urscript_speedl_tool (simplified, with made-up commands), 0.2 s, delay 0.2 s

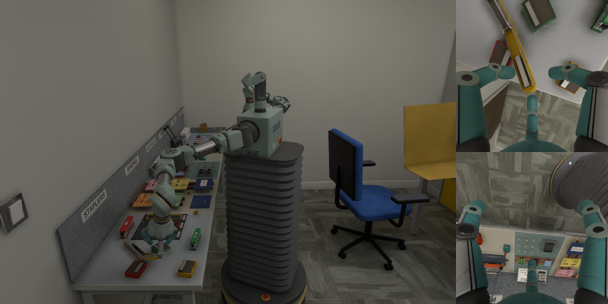R 139 486 2003, 0 100 0, -42 0 -91, 142, tips 0 -82 147, 71 41 147, -71 41 147. L -280 683 910, -21 95 22, 73 0 69, 56, tips 0 36 138, 31 -18 138, -31 -18 137. Base. Camera 799, -1 33 94, 100 3 0

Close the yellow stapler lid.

right: speedl(in_tool([0.000, 0.000, 0.000, 0.00, 0.00, 0.00]), a=5)
right: rq_move(0)
right: set_thumb([0.000, 0.000, 0.000])
right: set_index([0.000, 0.000, 0.000])
right: set_middle([0.000, 0.000, 0.000])
left: speedl(in_tool([0.039, -0.001, 0.049, 0.00, 0.00, 0.00]), a=5)
left: rq_move(164)
left: set_thumb([0.000, -0.013, -0.010])
left: set_index([-0.014, 0.005, -0.011])
left: set_middle([0.014, 0.007, -0.011])
set_base([0.000, 0.000, 0.00])
